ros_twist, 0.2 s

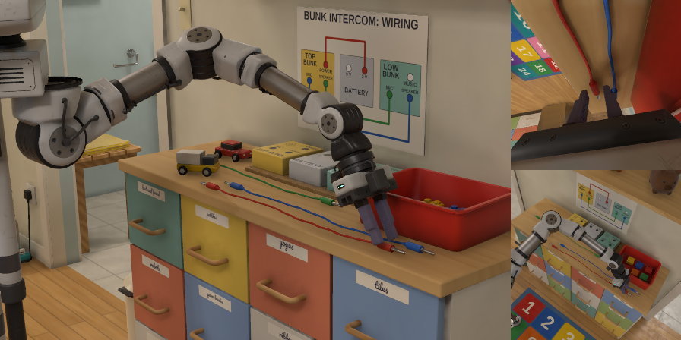R 824 -226 26, 24 -44 -87, 87 49 0, 28. Camera 355 -1615 548, 16 95 -26, 98 -17 -2

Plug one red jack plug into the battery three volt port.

twist: {linear: {x: -0.001, y: -0.001, z: -0.031}, angular: {x: 0.00, y: 0.00, z: 0.00}}
gripper: {position: 0.028}
